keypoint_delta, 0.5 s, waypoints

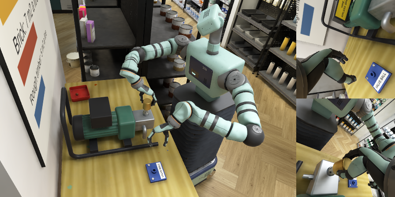R 48 739 870, -1 100 0, 98 1 -21, 36, tips 14 19 104, 20 66 105, 5 69 105. L 104 790 642, -5 93 -38, 99 8 8, 49, tips 12 -8 104, 20 -70 105, 5 -70 105. Base. Camera 963, 5 63 77, 100 -7 0

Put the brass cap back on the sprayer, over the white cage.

R502510504507499496478501502t501519495i499489499m500491498 L500500500500499501500500501t500499500i500500500m500500500 B500500500
